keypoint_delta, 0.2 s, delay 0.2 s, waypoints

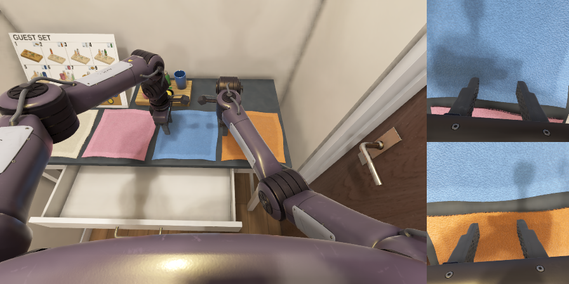R 47 633 472, 0 100 0, 3 0 100, 50. L -181 631 477, 0 100 0, -3 0 -100, 50. Base. Head 0 57. Camera 1487, 0 84 54, 100 0 0

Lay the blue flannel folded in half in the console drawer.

R500500500 L501501497501501503501500503 E503499
